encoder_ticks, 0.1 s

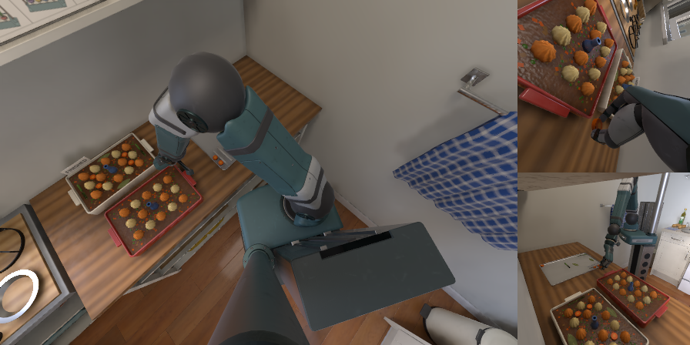R joints -54 34 116 -7 -52, 393 432 115, 50 -12 -86, -7 98 -18, 9, tips 15 31 124, 15 64 125, 6 45 63. Torso joints 644. Base. Camera -6 159 790, 35 -9 -93, -25 -97 0
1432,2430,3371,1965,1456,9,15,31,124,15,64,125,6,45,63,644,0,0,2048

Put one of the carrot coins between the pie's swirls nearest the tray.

1364,2440,3346,1998,1426,0,16,41,121,16,54,122,6,45,63,644,0,0,2048
